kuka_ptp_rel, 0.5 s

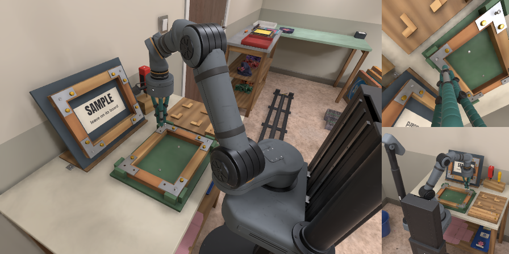R joints -52 81 31 85 -22 76 34, 509 -68 79, -1 0 -100, -99 -11 1, 11. Torso joints 699. Base. Camera 124 487 582, 32 -72 -62, -89 -46 7

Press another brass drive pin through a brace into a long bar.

PTP_REL {A1 -0.81, A2 0.01, A3 1.22, A4 0.39, A5 0.66, A6 -1.98, A7 1.48}
GRIP(0.2)
